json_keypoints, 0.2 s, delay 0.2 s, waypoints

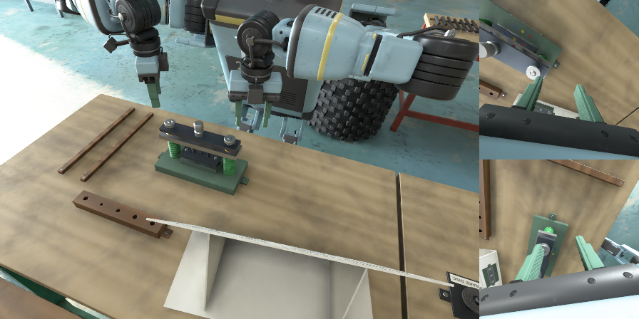R 368 -230 206, 1 0 -100, -87 -50 -1, 55. L 369 41 206, 0 0 -100, -33 94 0, 55. Base. Camera 895 190 617, -67 -22 -71, -35 94 4
{"right": {"points": [367.3, -230.8, 325.6, 400.7, -211.7, 205.8, 335.3, -249.3, 205.3]}, "left": {"points": [368.1, 41.5, 325.5, 356.3, 76.4, 205.4, 380.8, 6.0, 205.7]}, "base": [0.0, 0.0, 0.000]}

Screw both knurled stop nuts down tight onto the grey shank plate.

{"right": {"points": [327.9, -304.5, 328.5, 361.1, -286.4, 208.5, 295.2, -323.0, 208.4]}, "left": {"points": [326.8, 115.8, 328.4, 314.8, 151.1, 208.4, 338.5, 80.4, 208.4]}, "base": [0.4, 0.4, 0.000]}
